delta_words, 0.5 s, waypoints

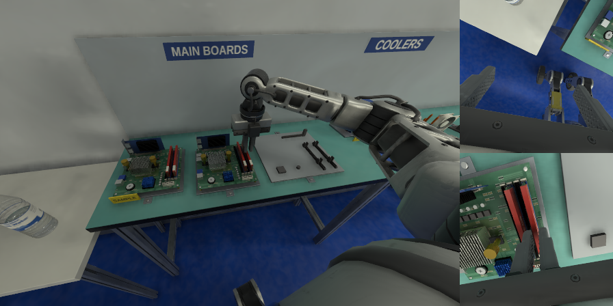R 62 340 397, 0 100 0, 98 0 18, 9. L -447 172 120, 0 100 0, 92 0 39, 110. Base. Camera 406, 0 68 74, 100 0 0

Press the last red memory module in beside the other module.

R right 90 up 70 near 10 tipaway 0 open 43 L right 0 B500500500
